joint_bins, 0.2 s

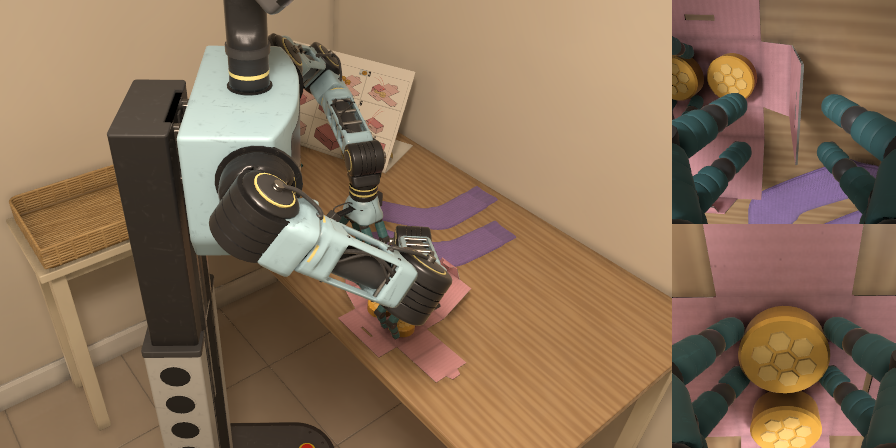R joints 57 -1 -108 72 -119 66 50, 344 69 21, 0 0 -100, -82 -58 0, 49, tips 19 -32 131, 19 33 131, -19 32 131, -19 -32 131. L joints 37 66 -80 140 45 -79 22, 259 182 139, 3 -5 -100, -58 81 -5, 46, tips 18 31 131, 19 -31 131, -19 -31 131, -19 32 131. Torso joints 823. Base. Camera 140 -906 1032, 4 79 -61, 100 -4 3

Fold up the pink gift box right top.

128 128 128 128 128 128 128 149 128 123 128 128 132 128 128 133 128 128 123 128 128 128 128 128 128 128 128 104 128 128 128 128 128 128 128 128 128 128 128 128 128 128 128 128
